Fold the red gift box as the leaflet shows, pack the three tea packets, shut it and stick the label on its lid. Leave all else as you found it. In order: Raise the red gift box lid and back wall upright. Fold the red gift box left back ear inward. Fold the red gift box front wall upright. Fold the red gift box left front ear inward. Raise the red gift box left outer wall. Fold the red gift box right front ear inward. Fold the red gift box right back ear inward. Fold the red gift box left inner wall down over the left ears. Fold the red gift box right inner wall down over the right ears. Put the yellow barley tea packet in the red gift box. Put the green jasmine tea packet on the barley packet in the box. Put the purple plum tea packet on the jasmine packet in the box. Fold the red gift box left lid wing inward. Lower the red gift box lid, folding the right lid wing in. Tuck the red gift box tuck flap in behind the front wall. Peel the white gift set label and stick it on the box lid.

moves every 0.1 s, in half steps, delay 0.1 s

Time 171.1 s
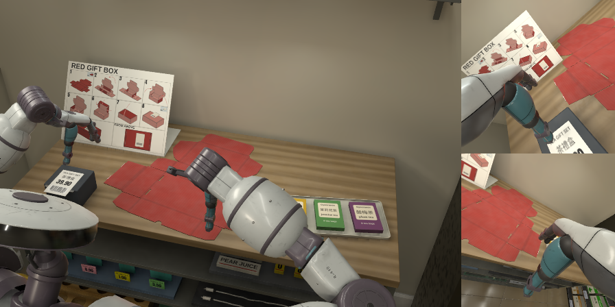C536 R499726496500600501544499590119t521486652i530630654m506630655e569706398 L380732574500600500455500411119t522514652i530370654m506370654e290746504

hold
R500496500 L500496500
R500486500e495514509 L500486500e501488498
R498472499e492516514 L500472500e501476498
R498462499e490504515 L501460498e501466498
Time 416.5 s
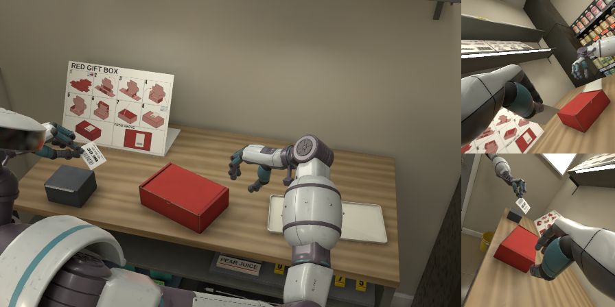C536 R515723523469593521423462552040t521528653i530588654m506588654e539725401 L392710541572562531443579475000t522451653i525436655m509445582e235671479

L601500503501508498500
L599502502502508501500m500500499
L598506501502508501500
L598510501500508500500e586490596
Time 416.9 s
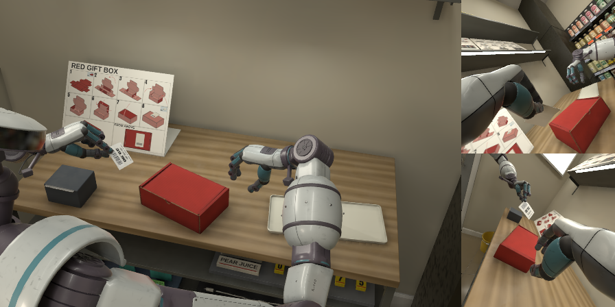C536 R515723523469593521423462552040t521528653i530588654m506588654e539725401 L414709541574562526442579479000t521452653i525436655m509444579e250670503

L599514502500508500500
L598514504503508499500
L598518501501508498500
L596520500500508500500
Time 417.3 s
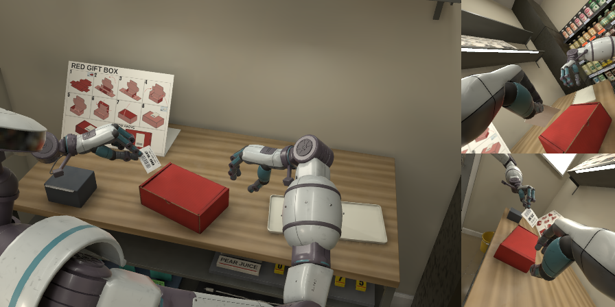C536 R515723523469593521423462552040t521528653i530588654m506588654e540725401 L436712542576562522441579483000t521452653i525436655m509444579e270669522

L596522500500508500500
L595522502500506500500e598506554
L579520502500506500500e582504541
L556514501
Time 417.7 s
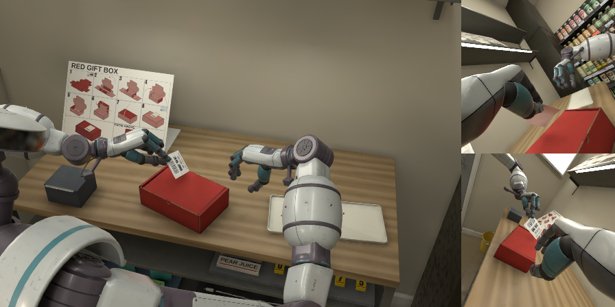C536 R515723523469593521423462552040t521528653i530588654m506588654e540725401 L457717542577562517440579487000t521452653i525436655m509444579e291670536

L527508501501502498500
L507502499t502492498i501507498
Lt502493498i501506498
Lt502496499i500503499m500500501
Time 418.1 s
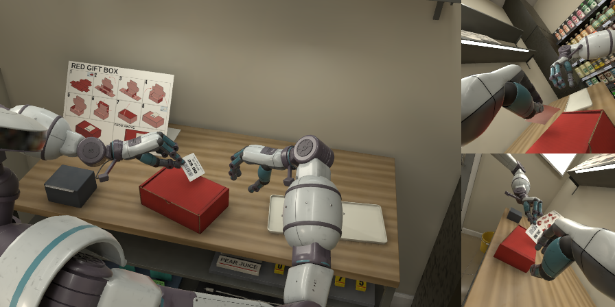C536 R515723523468593521423462552040t521528653i530588654m506588654e539725401 L465719542578561515440579488000t521452653i525436655m509444579e299671539

Lm500501502
Lm500501503
Lm500501503
R500500500
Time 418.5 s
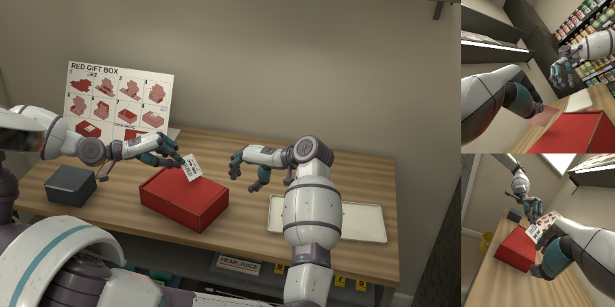C536 R515723523468593521423462552040t521528653i530588654m506588654e539725401 L465719542578561515440579488000t522452653i525435655m509445581e299671539

hold
hold
L497520496
R499502502 L495538493
R482508513 L491544491
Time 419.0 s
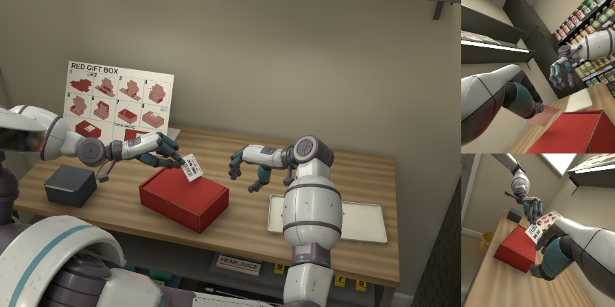C536 R515723523468593521423462552040t521528653i530588654m506588654e539725401 L465719542578561515440579488000t522452653i525435655m509446583e299672539

R460516526 L489540487
R442524539 L488540484
R435528544 L489540483
R450520532 L489540483e501516498
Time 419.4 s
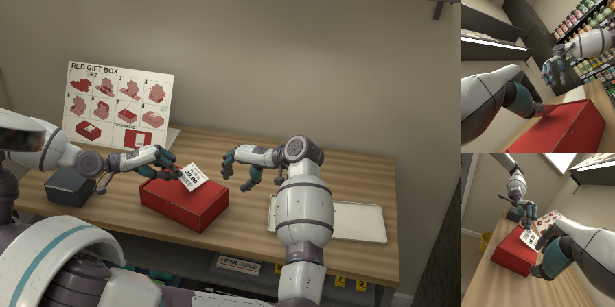C536 R508726528468593521423462552040t521528653i530588654m506588654e537728405 L462729539578561515440579488000t522452653i525435655m509446583e298678538

R475510516 L490540485
R493502505 L493530487
L496520491
L497510496
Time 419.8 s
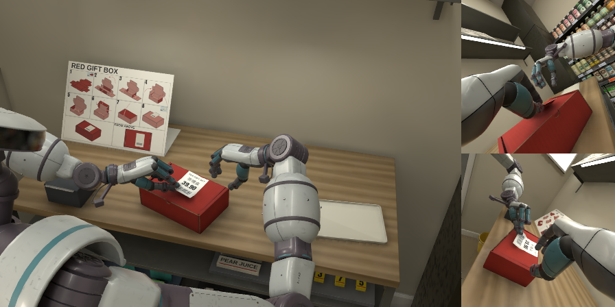C536 R500729533469593521423462552040t521528653i530588654m506588654e534730409 L460737536578561515440579488000t522452653i525435655m509446583e298682538

hold
hold
hold
R472500517 L501498494500508500500
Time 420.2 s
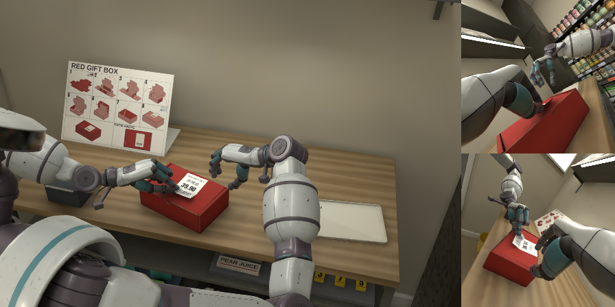C536 R500729533468593521423462552040t521528653i530588654m506588654e534730409 L460739536578561515440579488000t522452653i525435655m509446583e298683538

R446498536 L500500488500516500500
R430500548 L497502494499514502500
R431506546 Li501505499
R434512546501498498500 Li500504499
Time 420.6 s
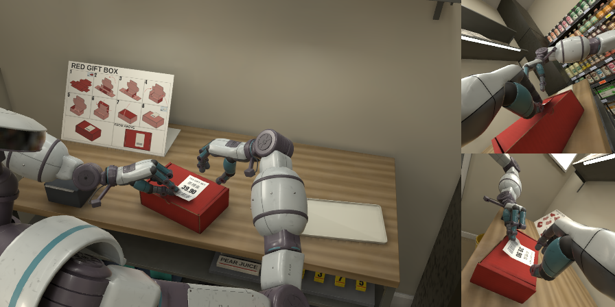C536 R489729541468593520423462552040t521528653i530588654m506588654e531731415 L460739534578562509439579493000t522452653i525435655m509446583e297684537

R443516541
R461514529 Lm500500501
R478510515
hold
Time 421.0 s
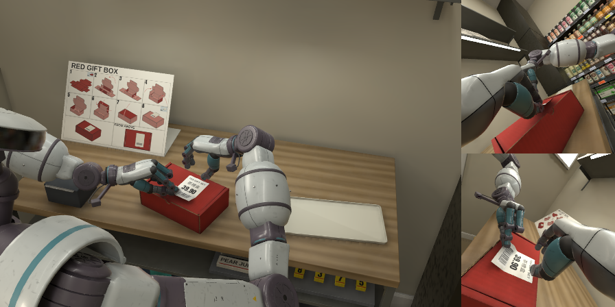C536 R478732548469593520422463551040t521528653i530588654m506588654e526733424 L460739534578562509439579493000t522452653i525436655m509446583e297684537

hold
hold
R500500500
hold
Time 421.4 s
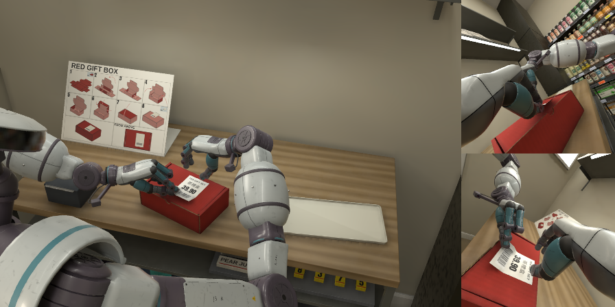C536 R478732549469593521422463551040t521528653i530588654m506588654e525734425 L460739534578562509439579493000t522452653i525436655m509446584e297684537

R497500501
Re505496498
hold
hold
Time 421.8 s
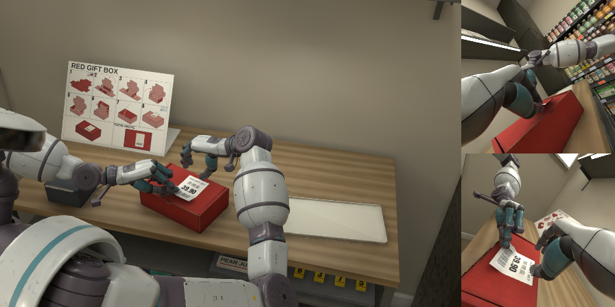C536 R478733549469593521422463551040t521528653i530588654m506588654e525733425 L460739534578562509439579493000t522452653i525436655m509446584e297684537

hold
R484514507
R472528514
R475532512
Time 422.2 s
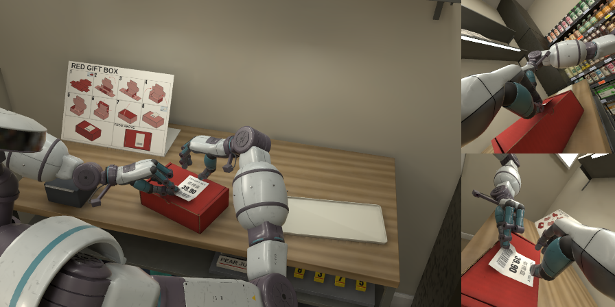C536 R477733549469593521423463551040t521528653i530588654m506588654e525734425 L460738534578562509439579493000t522452653i525436655m509446584e297684537

R490526506
R499522502
R500518500
R497518501 Lt503494499i501504499
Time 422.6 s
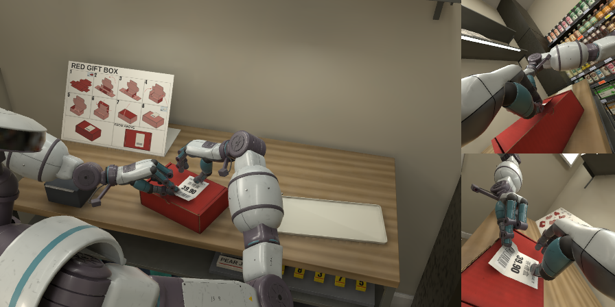C536 R474738551469593521422463551037t522530653i530588654m506588654e523736426 L460739534578562509439579493000t521452653i525436655m509446584e297684537

Lt503493498i501505498m500500499
R489516494t500495501 Li501506498m500499497
R484516484 Lt503492497i501507497
R480516478t502494502 Lt503492497i501509497m500499497
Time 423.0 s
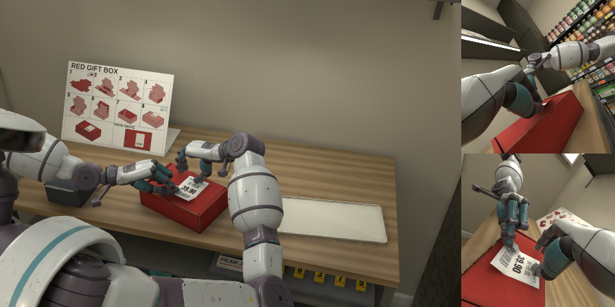C536 R473739550470593520422464551036t518531652i530588654m506588654e523736425 L460739534578562509439579493000t521452653i525435655m509445582e297684537

R481514476t504493502 Lt503491497
R481514476t504491502 Lm500500498
R483514477t504490502
R485514478t505489502 Lt503492498i501508498
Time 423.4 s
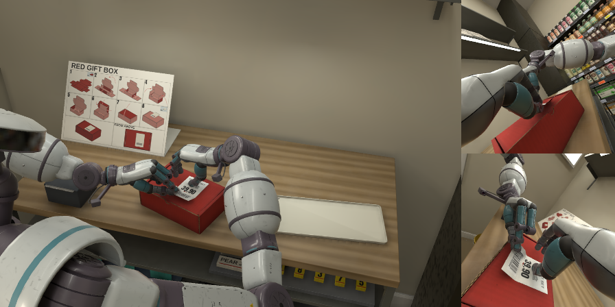C536 R469739545470593521422463551035t518532652i530588654m506588654e524738421 L460739534578562509439579493000t521451653i525436655m509444579e297684537

R487512479t506488502 Lt503495499i501505499
Rt507487502 Lt502496499i500503499m500500502
Rt507487502 Lm500501503
R498514499 Lm500501504
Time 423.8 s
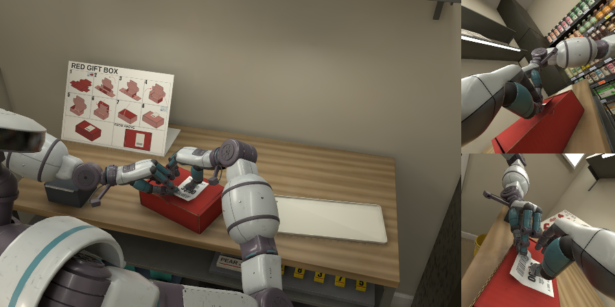C536 R467739542470593521422463551037t520531653i530588654m506588654e524739418 L460739533578562509439579493000t522452653i525436655m509445580e297684537

Rt506487502 Lt502496499
Rt506486502 L502500501t501497499i500503499
L504498502t500499500i500501500m500500499
Rt506486502 L504494502t500501500i500499500m500500498
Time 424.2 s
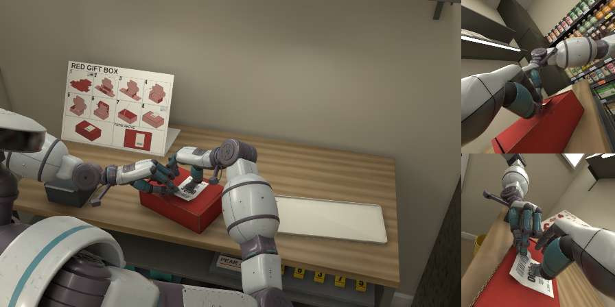C536 R467739542470593521422463551038t521530653i530588654m506588654e524739419 L460738534578562509439579493000t521452653i525435655m509445583e297684537

Rt506485502 L504492500
L506492501t501501500i500498500
Rt506485502 L506492501i500496501
L502492501t501501500i499492501
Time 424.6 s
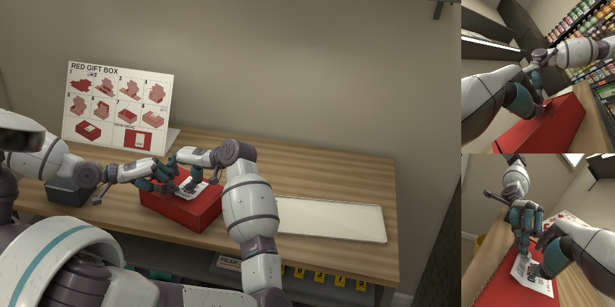C536 R467739542470593521422463551038t521529653i530588654m506588654e524739419 L461737534578562509439579493000t521456654i526437654m509445581e297683537

Rt506484501 L491492495t501505499i497482501m500500504
L477494492t501510499i497482500m500500507
Rt501485501 L467496489t501509499i498489499m500500508
L466496488i500497499m500500506
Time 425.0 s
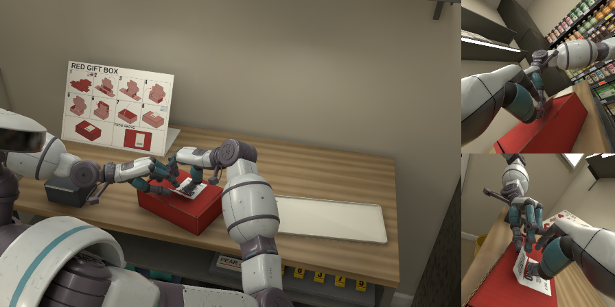C536 R467739542469593520422463551039t529528653i530588654m506588654e524739419 L459736533578562509438579493008t521463654i524424656m509446585e295683537

Rt496484501 L476498494t500499500i500501500m500501504
Rt495485501 L494502499500500500500t500496501m500500503
Rt494485501
R504516500t492486501 Lt500497500
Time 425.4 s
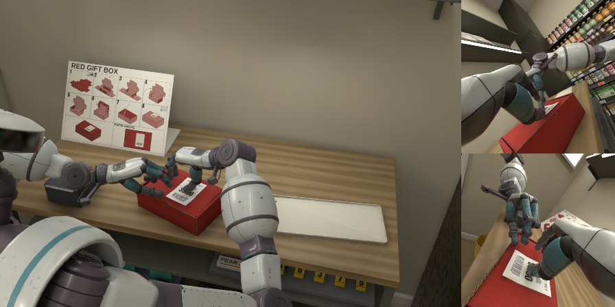C536 R466739542469593520422463551040t529527653i530588654m506588654e524739419 L454735531578562509439579493010t522464653i523421655m509446592e290682534

Rt491485501 L502502501
Rt489485501
Rt489485501
Rt488486501
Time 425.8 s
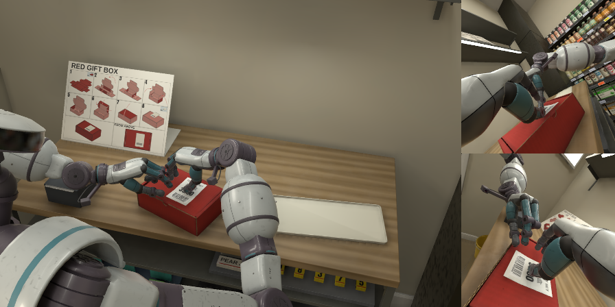C536 R466739541469593520423463551040t526527653i530588654m506588654e524739418 L454735531578562509439579493008t522462653i523422655m509446592e290682534

Rt488486501 L504504505
Rt488486500
Rt488486500
Rt488486500 L503502504
Rt488486500
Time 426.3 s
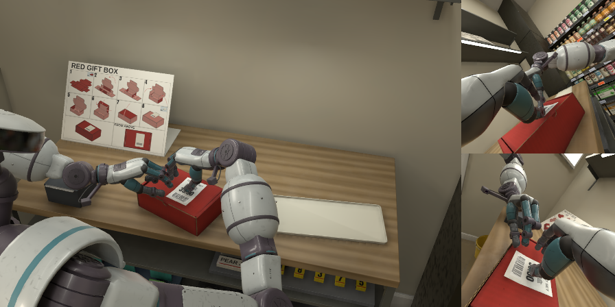C536 R466738541469593520423463552040t523527654i530588654m506588654e524739418 L454735531578562509439579493008t522462653i523422655m509446592e290683534

hold
L495504488
R506518506 L482506463499498502500e487492495
L475514445500496504500e487490495
L477526442499496506500e493498496
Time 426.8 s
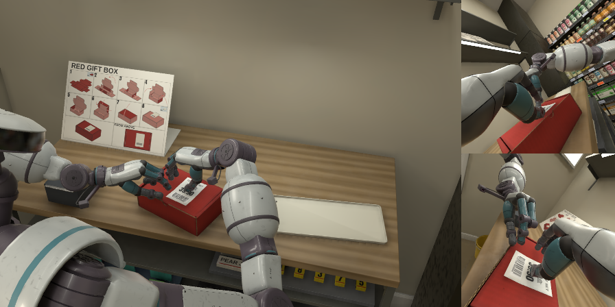C536 R466738541469593520423463552040t521527654i530588654m506588654e524739418 L452736527578562509438578493008t522462653i523422655m509446592e289682534

L489542450497496510500e507502504
L502556467498496512500e529504514
L518560485499494513500
Rt491487499 L527560501498494512500
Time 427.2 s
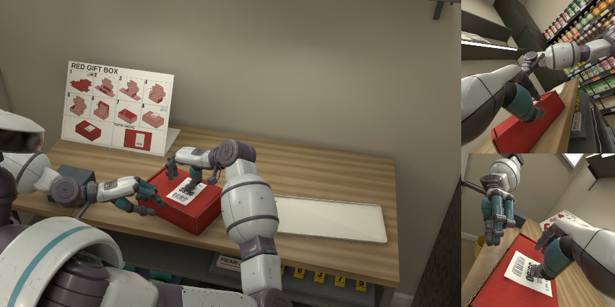C536 R466738541469593520423463552040t520527654i530588654m506588654e524739418 L449744516573567511434574490008t522462653i523422655m509446592e291682535

L529546509497496510500
Rt492487500 L525522516
R501516498502500501500t492488500 L515506515501500503500
R494516490502502501500 L506502510
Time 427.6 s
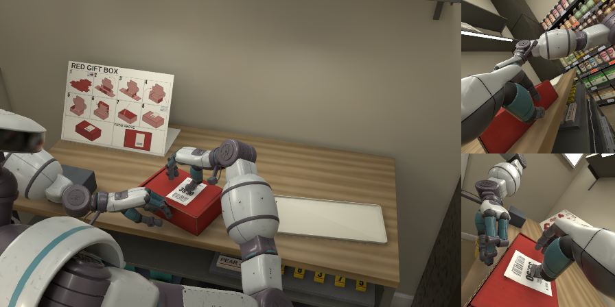C536 R467739541469593520423463552040t520527653i530588654m506588654e524739418 L454753517569571513430570487008t522462653i523422655m509446592e300684538

R489516483500504500500t494488501
R487516482500504500500t498489501 L502500501
R487514479500504500500
R483514477497506501500t504490502
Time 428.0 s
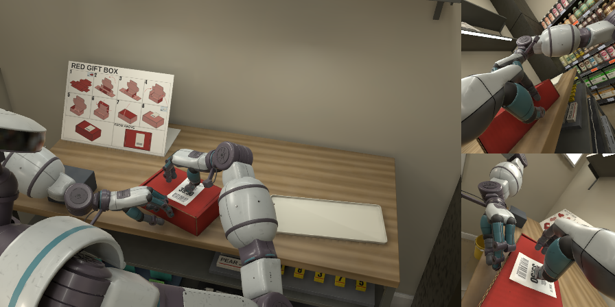C536 R465739539471593521423464553040t511527652i530588654m506588654e525740415 L455753518568572513429570487008t522462653i523422655m509446592e301683539

R481514476497506501500t510490503
R483514477497506501500t512491503
R484514480t513493502
R488516484499502502500t512494502
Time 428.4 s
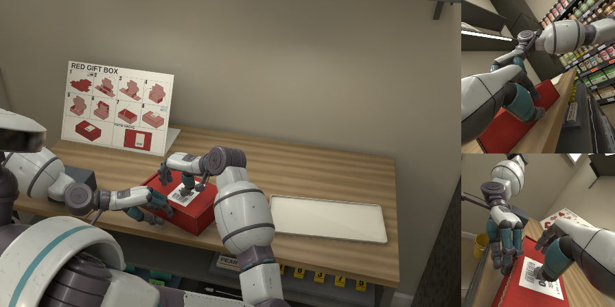C536 R461739534474594521425466557042t512525653i530588654m506588654e526741411 L455753518568572513429570487008t522462653i523422655m509446592e301683539

R495504493t508502501i500497500m500497500
R503482499496500503500t506505500i500496500
R520470513494496499500t502502500i501500500m500501500
R542472528489492491500t500506499i500499500m500499500
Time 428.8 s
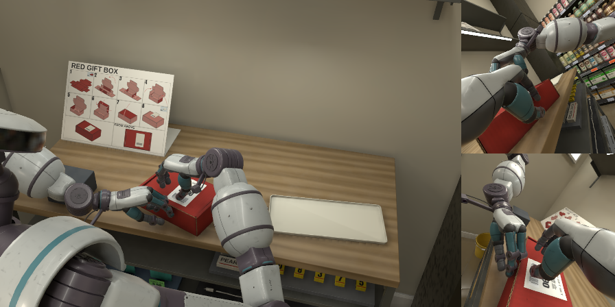C536 R460737532474594520425467558039t521527654i529586654m506586654e526740411 L455753518568572513429569487008t522462653i523422655m509446592e301684539

R554490539481492485500t500501500
R554504546479492479500t500501500i499500500m500499500
R546516546480494475500t500506499i500496499m500498499
R530526542480498471500t500501500i500499500m500499500
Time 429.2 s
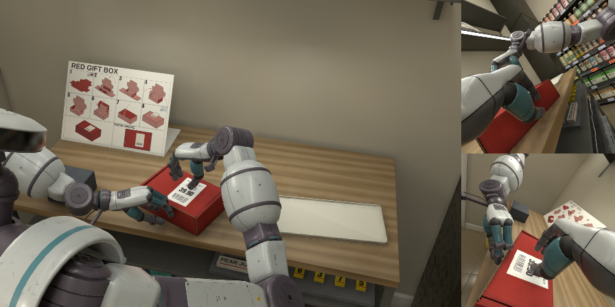C536 R471735539483598508419481556035t522530653i529585654m506585654e528730424 L455753518568572513429569487008t522462653i523422655m509446592e301683539

R519530529486500476500t500502500e496464544
R507528513493500487500t500506499i500497500m500498500e498486515 Li500499500
R504526502t500501500i500501500m500500501
R501522498t500498500i500501500m500501500
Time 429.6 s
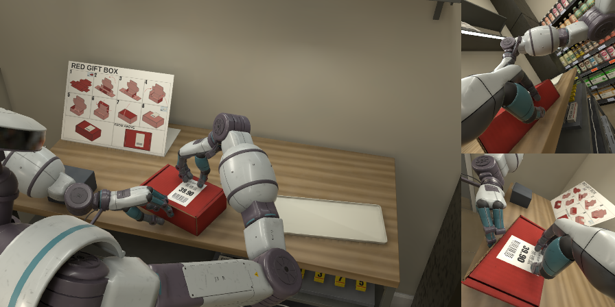C536 R476740545497600497417499556031t522533653i529584654m506584654e527723433 L455753518568572513429570487008t522462653i523422655m509446592e301683539

R496522491t499495501
R488520480
R482520470t501494501m500502502
R480520466t504494501m500503502
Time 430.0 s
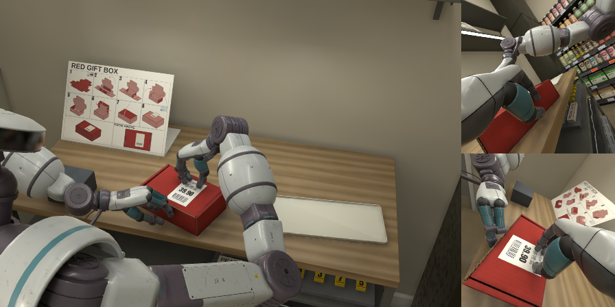C536 R475741544499600498417500556028t518535652i529584654m506583653e528724432 L455753518568572513429570487008t522462653i523421655m509446592e301683539

R478520465t505494502i501500501
R478518465m500504503
R477518467t501503500m500502502
R477518467t500510498i500497499m500500501
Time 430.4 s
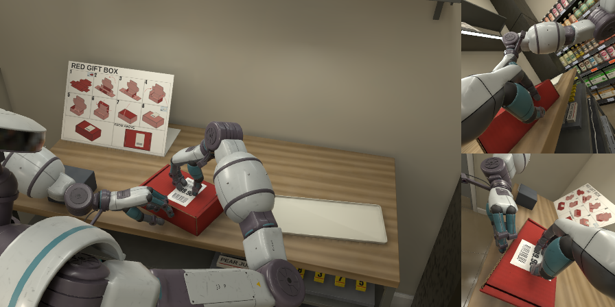C536 R471741537498600499418499557033t522529654i530583655m506582653e529726427 L455753518568572513429570487008t522462653i523421655m509446592e301683539

R477518467
R477518467t501505499i500498499
R481516476t502500500i500501500m500502501
Rt502497501i500502501
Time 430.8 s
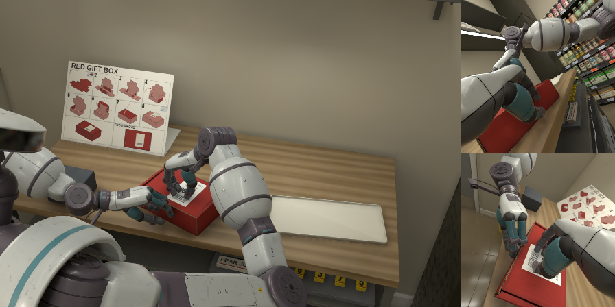C536 R467742531499600498417500556022t519537652i530580654m505580653e530728423 L455753518568572513429570487008t522462653i523421655m509446592e301683539

R497514494m500504501
Rt502496501
Ri500502500
hold
hold
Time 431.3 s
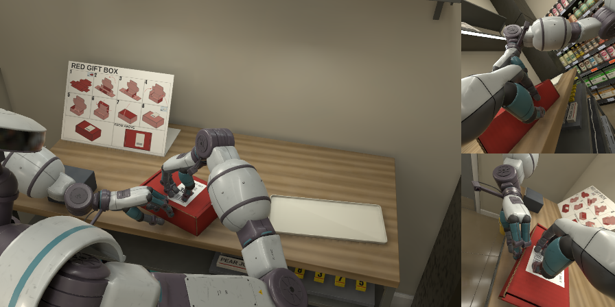C536 R466742529499600498417500556024t520537652i530581654m505582653e530728423 L455753518568572513429570487008t522462653i523421655m509446592e301683539

Ri500502501 L498500499
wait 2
Rt501496501
hold
R498510499
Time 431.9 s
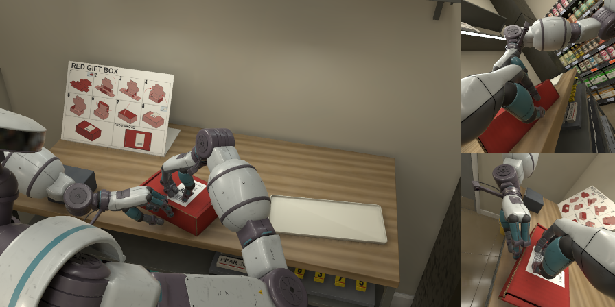C536 R466742529498600498417500556025t520536652i529581654m505582653e530728423 L455753518568572513429570487008t522462653i523421655m509446592e301683539

R498488499t501494501i500505500m500505501
R503460495499500502500t501496501i500504500m500503501 L496498500t500502500i500498500
R521440482503504504500t501494500i500505500m500505501 L467476493500504500500t499506500i499495500
R540438465506506506500t500492501i500507501m500507501 L438452488499508502500t500509500i499492500
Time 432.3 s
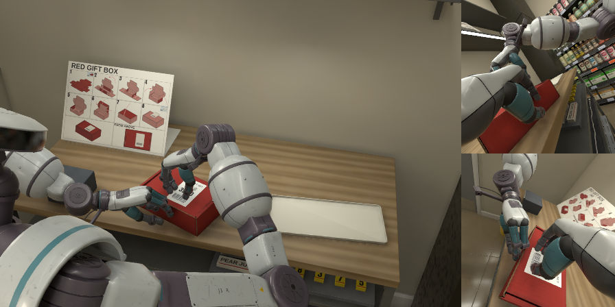C536 R466736529497600497418499557033t521531653i530585654m505585654e531727424 L454753518568572512429569487010t522463653i523420655m509446592e300683539

R550444450509508509500t500489500i500510500m500510500 L429434500499510502500t500510500i499490500
R560448446509508509500t500489500i500511500m500511500 L435428519499512502500t500511500i498489500
R566454447509508509500t500489500i500511500m500511500e537482417 L444428540499512502500t500511500i499489500
R566462452509508509500t500489500i500511500m500511500e534482418 L452436549499510502500t500511500i499489500
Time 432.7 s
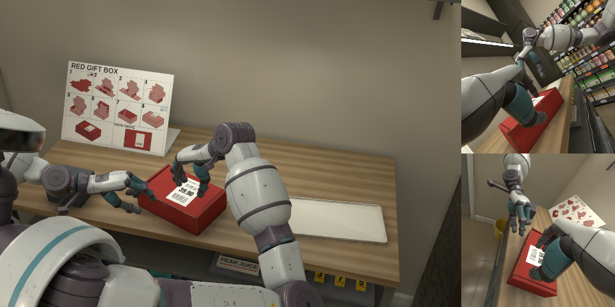C536 R478724518492600504421491561058t521519653i530598655m505597654e537723411 L439738519568573508428569493029t521476653i522408655m509446592e281676530

R547476464505506507500t500489500i500511500m500511500 L467456539499508502500t500510500i500491500
R525488480502504505500t500489500i500510500m500511500 L480478523
R516492488501502503500 L489486517498502499500e478520481
R516496491501502503500 L489488517498502499500
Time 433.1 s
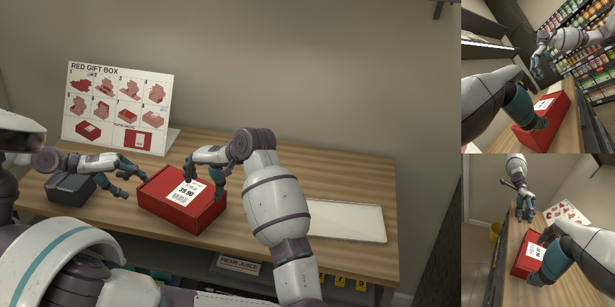C536 R486719512487599509425484564086t521505653i530611655m505612654e543721398 L432730526568573504427568496045t521487653i521398655m509446592e268677521

R517494489 L489490517e485504485
R517494486502502501500 L487490516500502500500
R517494486502502501500 L488486514e498452504
R517496486501502503500 L488486514500504500500e499458502
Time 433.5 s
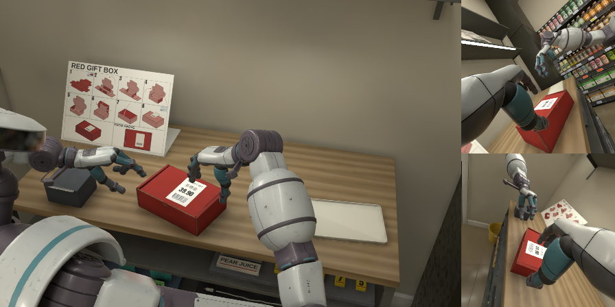C536 R490717509486598511426483565090t521503653i530613655m505614654e544720394 L430727530568573503427568497046t521487653i521397655m509446592e266676518

R518494487503502504500 L485488515e502458501
R521492487504502502500 L480486519499502502500e496452498
R524490481504504502500 L478484522501504503500e499452497
R526492478503504504500 L478484524
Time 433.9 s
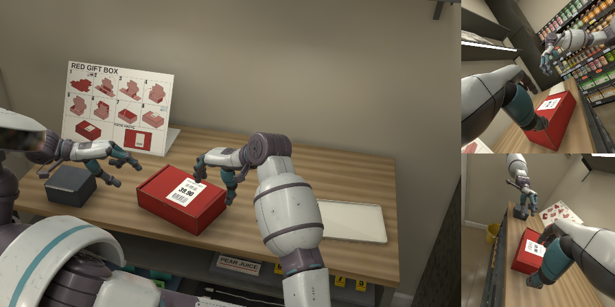C536 R494716506485598513427480565090t521503653i530613655m505614654e545719388 L426724533568573502427568498046t521487653i521397655m509446592e265667518

R528490479503504504500 L478482524499504502500
R527492481503502504500 L476486523499504502500e494466494
R529490481504502502500 L469478531499506502500e490468485
R529490480505504503500 L458472543499508502500e481470480
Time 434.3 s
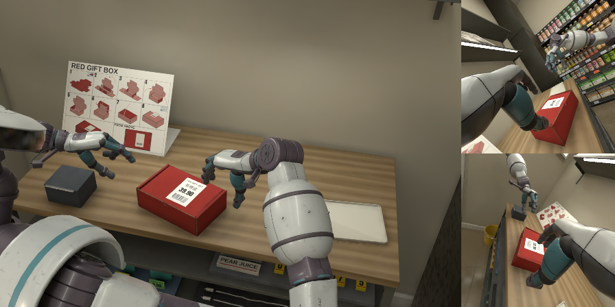C536 R500713502482597516429476567090t521503653i530613655m505614654e546717380 L421720538568573500427568501046t521487653i521397655m509446592e263658516

R520494484 L463476539501506503500e488478484
R509496491 L481488517
hold
hold
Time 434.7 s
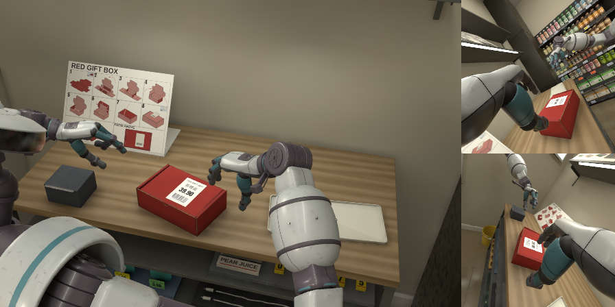C536 R504712499481597518431474567090t521503653i530613655m505614654e546717375 L414716544567574498426567503046t521487653i521397655m509446592e260654513

hold
L500500500
hold
hold
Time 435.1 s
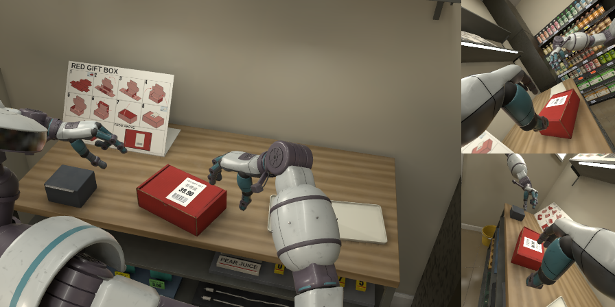C536 R504712499482597518431474567090t521503653i530613655m505614654e547717375 L414716544567574498426567503046t521487653i521397655m509446592e261654513

L500500500
hold
hold
hold
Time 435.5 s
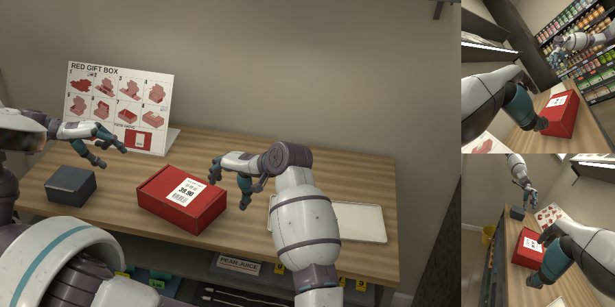C536 R504712499482597518431474567090t521503653i530613655m505614654e547717375 L414716544567574498426567503046t521487653i521397655m509446592e261654513

hold
hold
hold
hold
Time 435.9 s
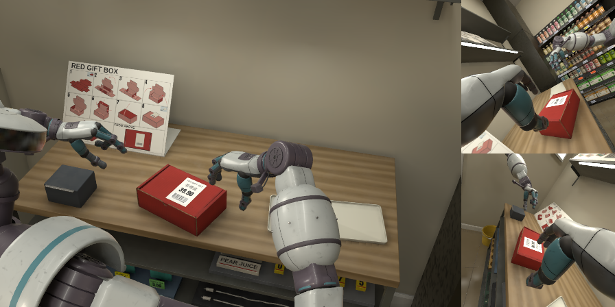C536 R504712499482597518431474567090t521503653i530613655m505614654e547717375 L414716544567574498426567503046t521487653i521397655m509446592e261654513

done
